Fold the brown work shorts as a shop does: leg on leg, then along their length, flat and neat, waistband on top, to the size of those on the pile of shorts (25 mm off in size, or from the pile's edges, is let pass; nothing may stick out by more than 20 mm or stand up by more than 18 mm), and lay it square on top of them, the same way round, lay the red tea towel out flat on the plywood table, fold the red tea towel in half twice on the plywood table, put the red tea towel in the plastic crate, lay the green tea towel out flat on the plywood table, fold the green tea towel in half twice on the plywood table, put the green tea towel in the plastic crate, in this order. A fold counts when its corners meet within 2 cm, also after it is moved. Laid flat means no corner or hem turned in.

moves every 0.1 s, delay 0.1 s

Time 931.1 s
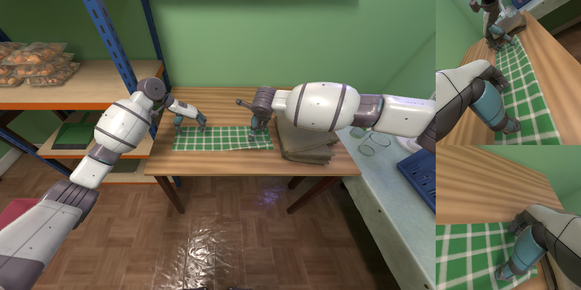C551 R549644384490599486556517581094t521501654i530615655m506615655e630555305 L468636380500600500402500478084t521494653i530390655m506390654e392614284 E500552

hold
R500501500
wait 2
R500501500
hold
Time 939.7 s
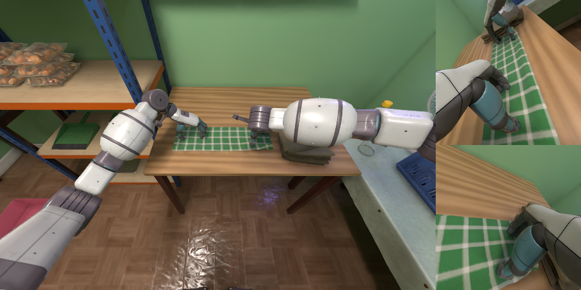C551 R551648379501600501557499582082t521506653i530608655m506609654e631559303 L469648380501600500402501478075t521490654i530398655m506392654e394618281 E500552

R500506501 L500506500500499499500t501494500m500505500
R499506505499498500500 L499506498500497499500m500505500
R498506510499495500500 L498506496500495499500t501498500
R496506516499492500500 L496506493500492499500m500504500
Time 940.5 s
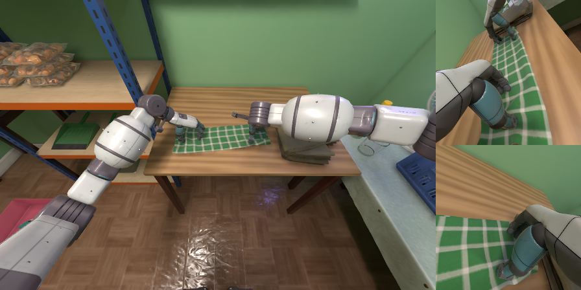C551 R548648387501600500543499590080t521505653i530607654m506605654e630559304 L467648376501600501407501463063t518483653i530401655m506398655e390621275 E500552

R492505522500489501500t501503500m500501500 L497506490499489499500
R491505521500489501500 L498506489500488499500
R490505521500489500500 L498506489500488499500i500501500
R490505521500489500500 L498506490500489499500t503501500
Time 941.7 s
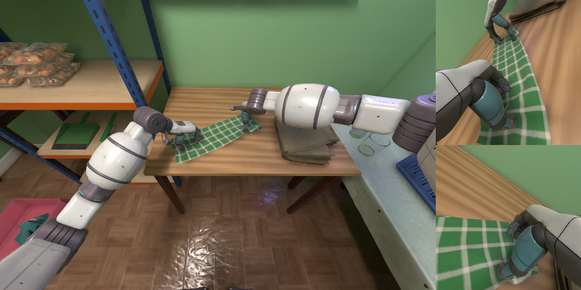C551 R538648407500600501508499600075t521508653i529604654m505603654e621559311 L466648367501600501427501432060t518482653i530403655m506400655e387628261 E500552

Ri501500500 Lm500503499
hold
R499505503500498500500t500501501i500502501m500503501 L501506499500498499500t503503500i500499500m500501499
R496505506499496500500t500495501i500508501m500509501 L501505497500496499500t503509500i500491500m500493500
R492506511499494500500t501490500i500514500m500516500 L502505495500493499500t504516500i500484500m500487500
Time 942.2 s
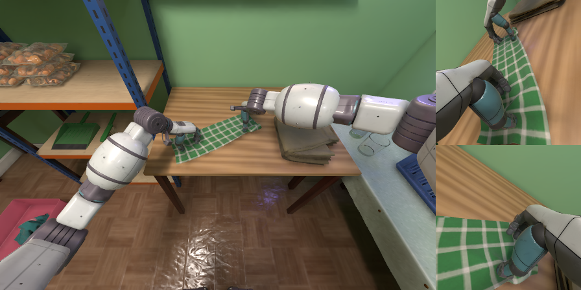C551 R537648408500600501506499600076t520507653i530605655m505603654e621559311 L466648367500600502427501431060t518482653i530403655m506400654e387628260 E500552

R489506515499491500500t501489500i500514499m500516500 L502504494500491499500t503516500i500483500m500486500
R486506517500489500500t501491499i501512499m501514500 L503504493500489499500t503514500i500487499m500489500
R485506518499489500500t502493499i501508499m501511500 L503505493500489499500t503511500m500493500
R484505518499489500500i501506499m501510500 L504505493500489500500t504509500m500495500
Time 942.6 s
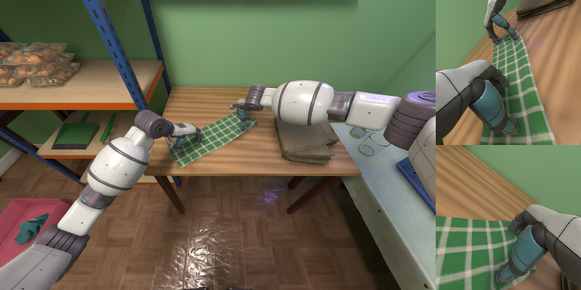C551 R533648413500600501494499600101t520497653i530620654m505616654e618559313 L467648364501600501437501423092t519497653i530384654m506385655e388630257 E500552

R483505517499489500500t502496500m501510501 L504506492500489500500i500501501
R484505516500489501500i500499500 L505506492500489500500i500502501
R484505514500489501500i499497501 L507506491500489499500t504503500i500503501m500499500
R485506513499489500500t501500500i499496501 L509505491500489499500t503494501i500506500m500502500
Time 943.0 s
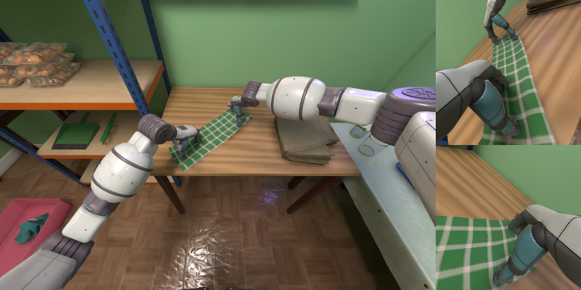C551 R526648420500600501479499598109t522493653i530623654m506622654e611559317 L469648361500600501449501414095t519499653i530383655m506384654e391633254 E500552

R485506513499489500500t500505501i500495501m499500500 L510505491500489499500t503485501i500511501m500505500
R486505512499489500500t500511502i500492501m500496500 L512505492501489500500t503480501i500514501m500507500
R487505511499489501500t500517502i500490501m500494500 L513505492501489500500t504485500i500509500
R488505510499490501500 L513506494501490500500t504493500
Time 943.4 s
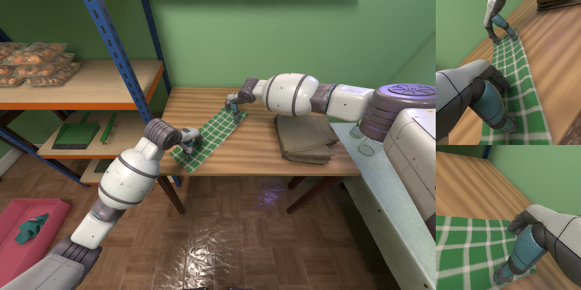C551 R520648424501600501465499594098t522498654i530616655m506618654e606559320 L473648358500600501462501408075t517488654i529394656m506390654e397637251 E500552

R491506508499492500500t500508500i500497500 L510506495500492499500m500503500
R494506505500495500500t500503500 L507505497501495499500t504500500i500504500m500505500
R498506503t500500499 L503505499t504501500
Rt500499499i500501499m500501500 Li500503499m500503500
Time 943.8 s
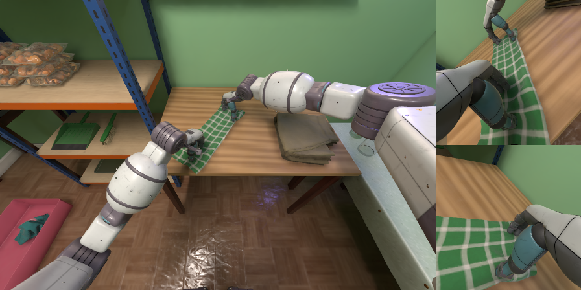C551 R517648427500600501456499590087t522505654i529611655m506614654e601559322 L476648356500600501471501404067t517484653i529397655m506395654e402640250 E500552

Ri500502499 Li500502499m500503500
Ri500501500m500499500 Lm500503500
Rt500501500i500499500 Li500501500
Rm500499500 Lt504500500m500502500
hold
Li500501500
Lm500502500
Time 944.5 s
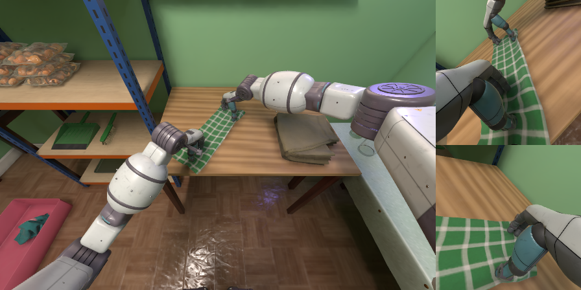C551 R517648427500600501456499590089t522503653i529611655m506613654e601559322 L476648356500600501471501404064t518484653i529400654m506399654e402640250 E500552

R499505501499499500500 L501504500500498500500t504501500i500499500m499500500
R497505502499497500500t500501500 L503504499500497500500t504508501i500492501m500493501
R494505504500495500500i501500500 L506504498500495499500t503516501i500484501m500484501
R491505505500493500500i501500500 L509504496500493499500t502518500i500482500m500482500
R488505506499491500500 L511505496500491500500t502516499i501486499m500485499
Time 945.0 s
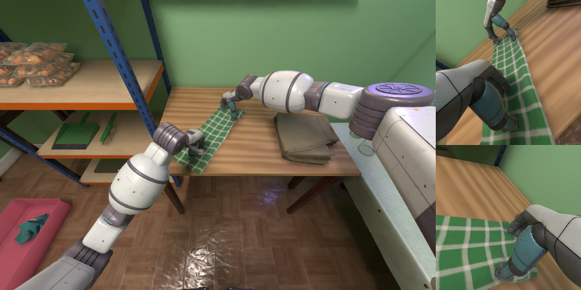C551 R516648428500600501453499588088t522503653i529611655m506612654e600559322 L477648356500600501474501403078t520491654i529392656m506393655e404641249 E500552

R487505507499491500500 L512505496500491500500t503513499i500495499m500489499
R487505505499491500500 L512505495500491500500t504511499m500491499
R487505502500491500500t500502500m500500501 L512504493500491500500t505510499i500501500m500491499
R487505499500491500500 L513504491500491500500t506510498m500491499
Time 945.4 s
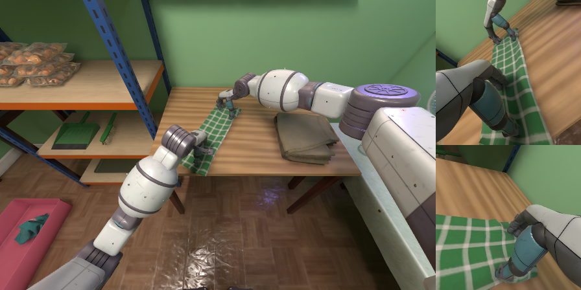C551 R511648430500600501443499582088t521502653i530610654m506611654e595561324 L481648354500600501486501401099t518501654i530380655m506383654e411644249 E500552

R487505498499491500500 L513504490500491500500t506507499m500492500
R486506497499490500500 L513504490500491500500t505504499
R486506496499490500500t501502500i500499500 L513504491501491500500t504502500m501497500
R486505496499491500500 L512504492500491500500t501493502i500503501m501502501
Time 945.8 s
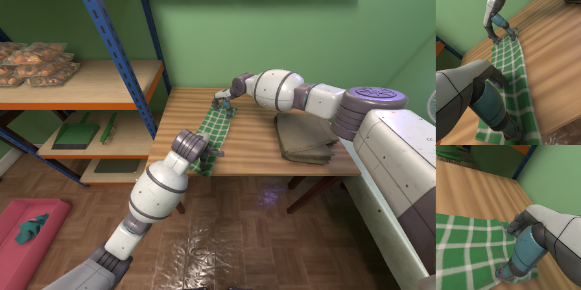C551 R506648430500600501433499575087t521503653i530610655m505610654e591563325 L486648350500600501498501400112t522510652i530380655m505374654e418647247 E500552

R486505496499491500500m501500500 L513504492500491500500t500483503i500509501m500507501
R486506495499491500500t501503500 L513504492500491500500t500475503i500514502m500510501
R485506494499491500500 L513504492500491500500t502471502i500516501m500511500
R487505495499491499500i500499500 L512505494501491500500t504480501i500510500
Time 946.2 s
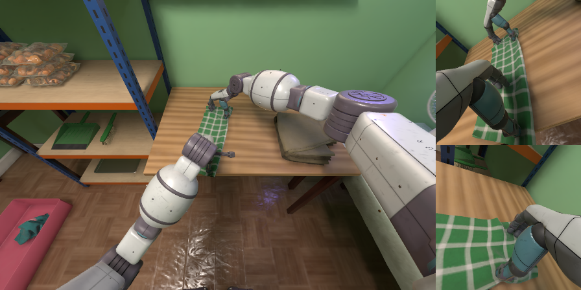C551 R501648428499600501425499566086t521503653i530610654m506610654e588566325 L491648347500600501511501401095t518499654i530387656m506380655e426649246 E500552

R490506497499493499500m500500501 L510505496501493500500t505492500i500504500
R493506498499495500500i500499500m500499500 L507505498501495500500t506500499i500499499m500502500
Rt500503500i500499500 Lt506504499m500502500
Li500500499m500504500
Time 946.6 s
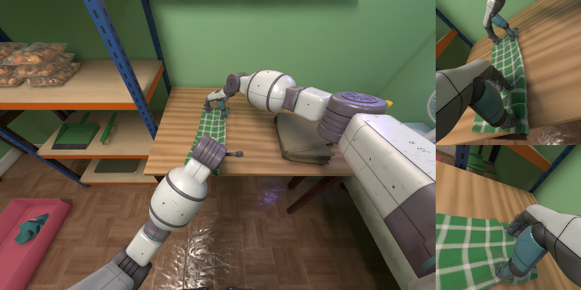C551 R497648427500600501419499559083t521505653i529609654m505609654e585568326 L494648345500600500520500402071t516483654i530395656m506387654e432650245 E500552

Ri501499500 Lt505502500i500503499m500506500
Ri501498500
Rm500499501 Lt504501500i500503500m500504500
Lm500503500
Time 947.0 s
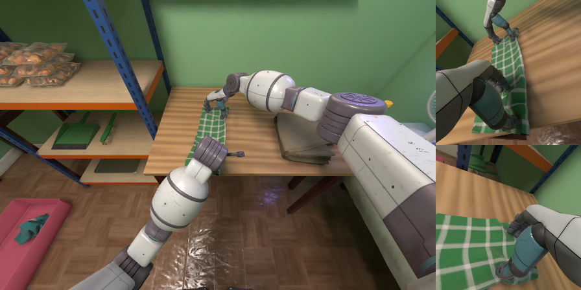C551 R497648427500600501419499558082t521505653i529608654m505608654e585568326 L495648344500600500521500402069t518484653i530397654m506392654e433650245 E500552

Li500502500m500503500
R500504499t500505500i500497500m501499500
R500495498t501516500i500490500m501495499 L500497500502501500500i500501500e489497505
R501484497499500500500t501529498i500482499m501490499 L499489499503502501500t503502500i500499500e486495509
R503474493500502501500t502536495i500477498m500486499 L498482498504503501500t502502500m500501500e487495508
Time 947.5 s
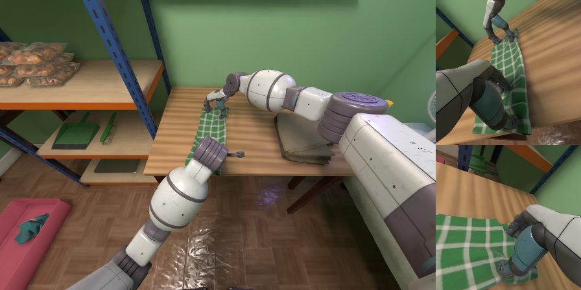C551 R496647426499600501418499558066t522516653i530601654m506604654e585567325 L495647344500600502520502402068t520485653i530399655m506396654e431650245 E500552

R506471488500504501500t499493501i500505501m500500501 L497480496504503500500
R512476479500505501500t499479502i500514501m500506501 L496482495505504500500i500499500
R512482478500504501500m500507501 L496487497504503500500
R508492486 L498494499502502500500
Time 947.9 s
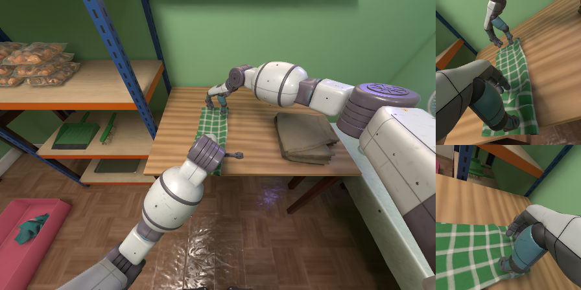C551 R500636420498600501422498562063t521518653i530601655m506602654e595561324 L493639343499600508515508401070t521487653i530397655m506396654e427649247 E500552

hold
R499502500 L499501501
R499501500500500500500
hold
